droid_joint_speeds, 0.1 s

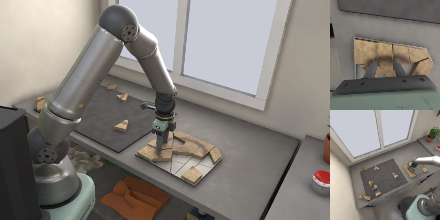R joints 59 27 26 120 -19 36 -99, 388 -256 34, 1 0 -100, 98 -18 0, 46. Torso joints 532. Base. Camera -553 -440 685, 87 17 -46, 22 -97 6

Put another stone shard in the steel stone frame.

[-0.05, 0.00, -0.03, 0.01, -0.04, -0.01, 0.05, 0.68, 0.000, 0.000, 0.000, 0.00]
